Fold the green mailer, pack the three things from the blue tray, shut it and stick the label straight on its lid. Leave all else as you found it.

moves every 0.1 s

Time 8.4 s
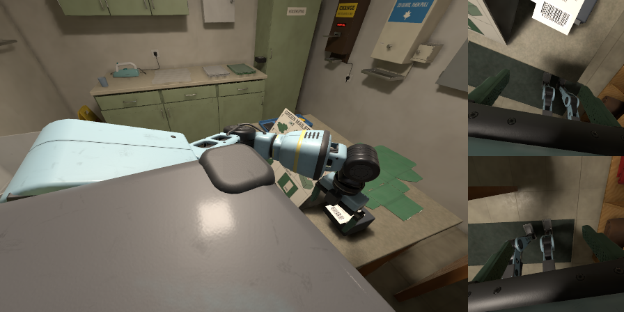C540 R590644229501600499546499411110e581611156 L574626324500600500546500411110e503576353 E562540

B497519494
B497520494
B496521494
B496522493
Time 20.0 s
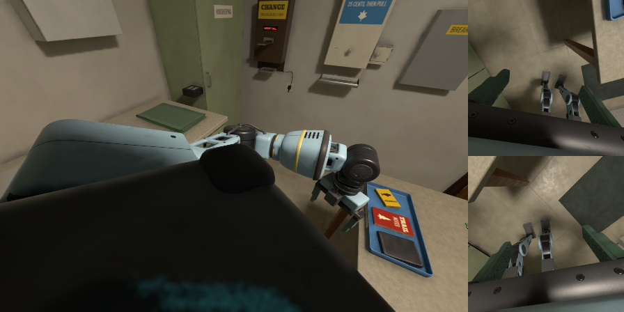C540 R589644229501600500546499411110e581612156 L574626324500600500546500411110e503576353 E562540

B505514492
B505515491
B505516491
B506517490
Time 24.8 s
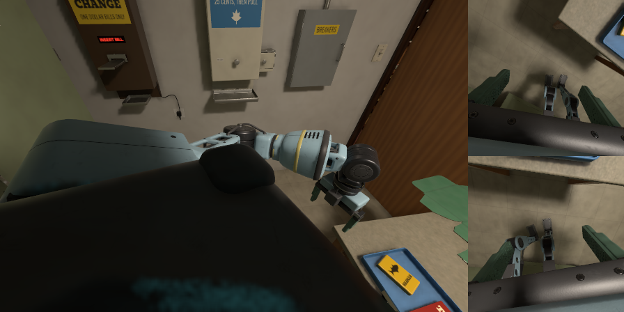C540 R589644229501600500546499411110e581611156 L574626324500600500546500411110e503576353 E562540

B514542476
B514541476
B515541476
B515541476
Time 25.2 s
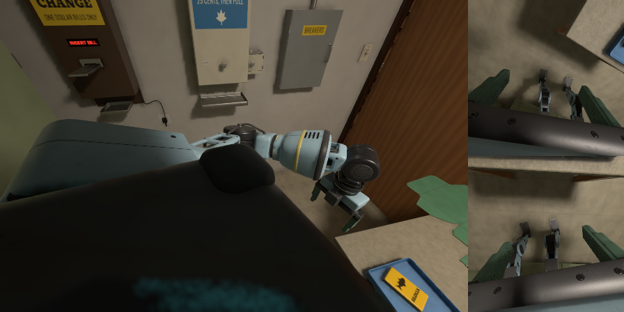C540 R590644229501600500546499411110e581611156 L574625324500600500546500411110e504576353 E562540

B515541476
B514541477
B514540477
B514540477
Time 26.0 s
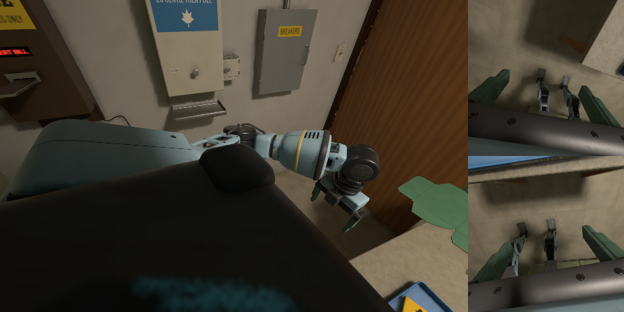C540 R590644229501600500546499411110e581611156 L574626324500600500546500411110e504576353 E562540

B513538478
B513537478
B513537478
B513537479
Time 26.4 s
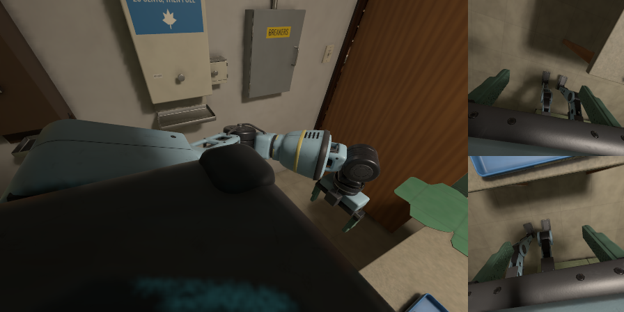C540 R590644229501600500546499411110e580612158 L574625324500600500546500411110e504576355 E562540

B513537479
B513536479
B512535479
B512534480
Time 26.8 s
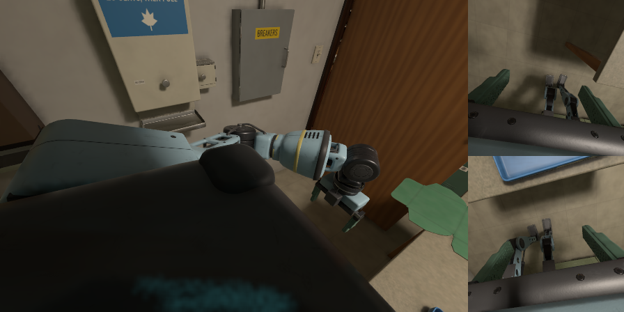C540 R590644229501600499546499411110e581611156 L574626324500600500546500411110e503576353 E562540

B512534481
B511533481
B511533481
B511532482
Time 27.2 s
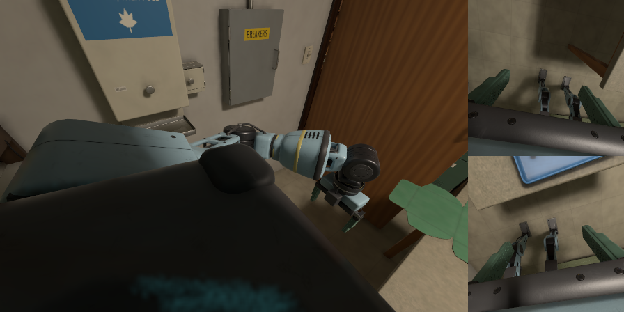C540 R590644229501600499546499411110e581612156 L574626324500600500546500411110e503576353 E562540

B511531482
B511530482
B510529483
B510528484
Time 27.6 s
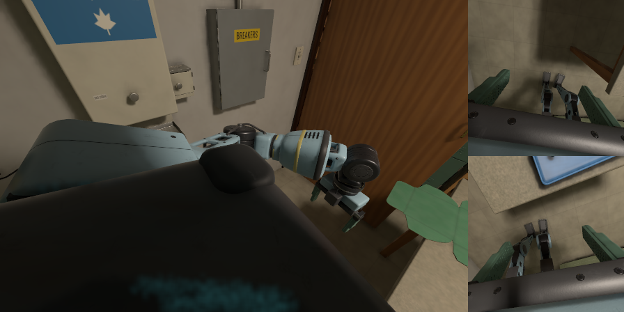C540 R590644229501600500546499411110e580612157 L574626324500600500546500411110e504576355 E562540

B510528484
B509527484
B509526485
B509525485
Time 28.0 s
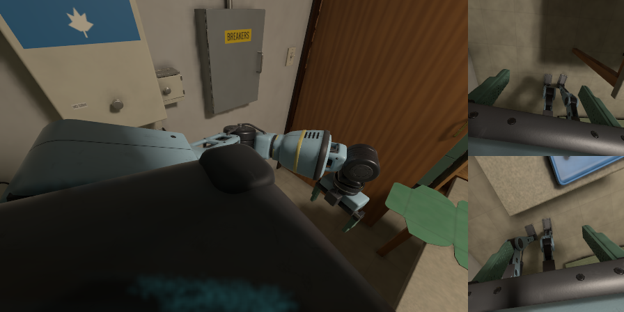C540 R590644229501600499546499411110e581612156 L574626324500600500546500411110e503576353 E562540

B508525486
B508524486
B508522487
B507521488
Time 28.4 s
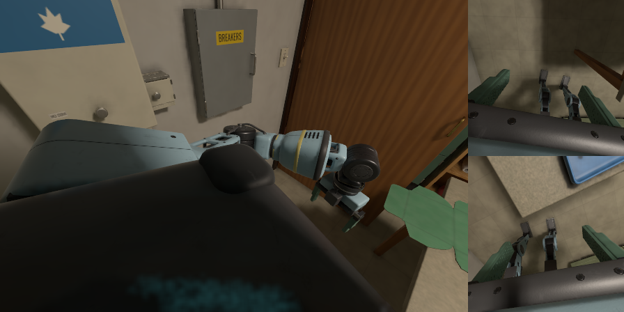C540 R590644229501600499546499411110e581611156 L574626324500600500546500411110e504576353 E562540

B507521488
B507520488
B506519489
B506517490
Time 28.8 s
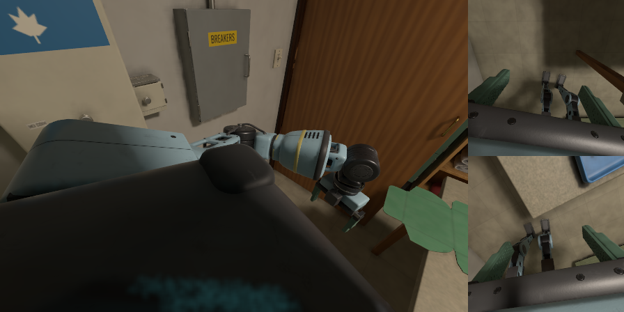C540 R590644229501600499546499411110e581611156 L574626324500600500546500411110e503576353 E562540

B506516491
B505516491
B504515492
B504513492
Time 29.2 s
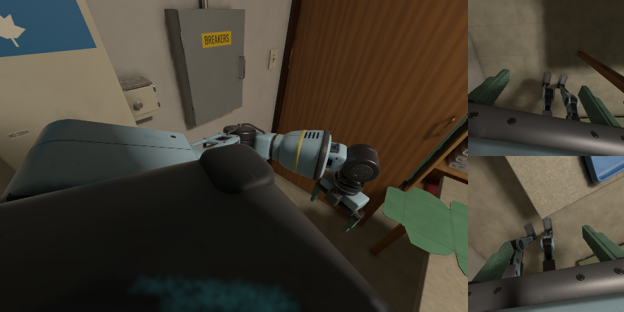C540 R589644229501600499546499411110e581611156 L574626324500600500546500411110e503576353 E562540

B504512493
B504511493
B504510494
B503509495
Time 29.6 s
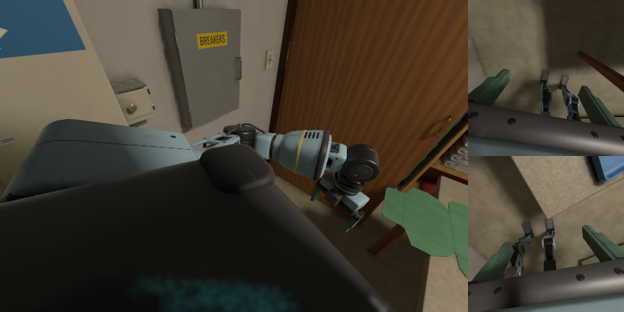C540 R589644229501600499546499411110e581612156 L574626324500600500546500411110e503576353 E562540

B503508496
B502507496
B502506496
B502505497
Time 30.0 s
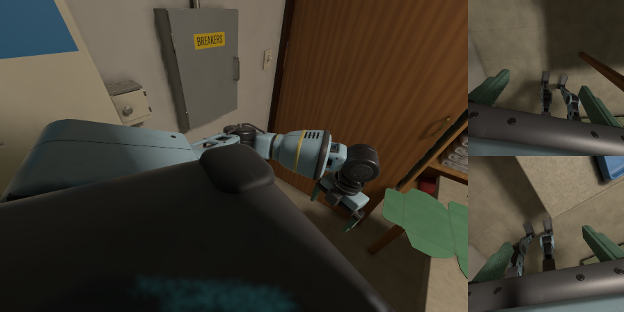C540 R590644229501600499546499411110e581611156 L574626324500600500546500411110e503576353 E562540

B501504498
hold
B500501499
hold
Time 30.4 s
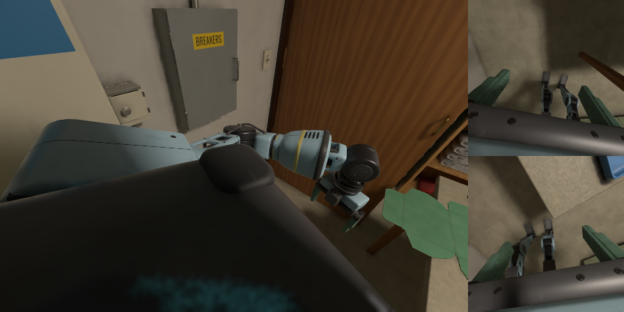C540 R590644229501600499546499411110e581611156 L574626324500600500546500411110e504576353 E562540

hold
hold
hold
hold
E493501
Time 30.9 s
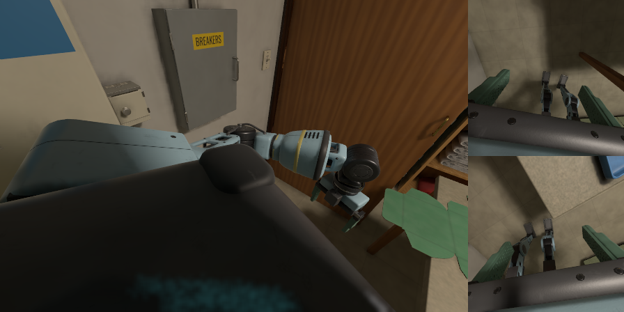C540 R590644229501600499546499411110e581612156 L574626324500600500546500411110e503576353 E562540

E473504
E443509
E410514
E382519
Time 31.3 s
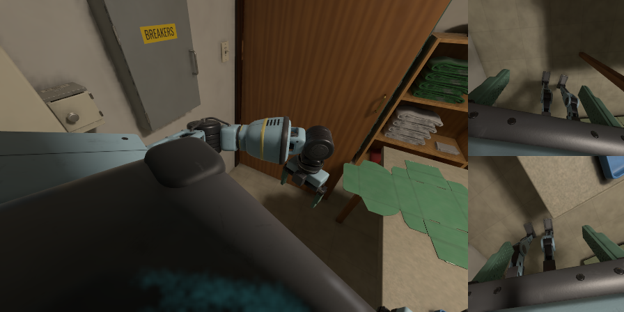C542 R586643253501600500568499426110e596611180 L547625340500600500567500426110e471575350 E547542

E361522
E351524
E352524
E363522
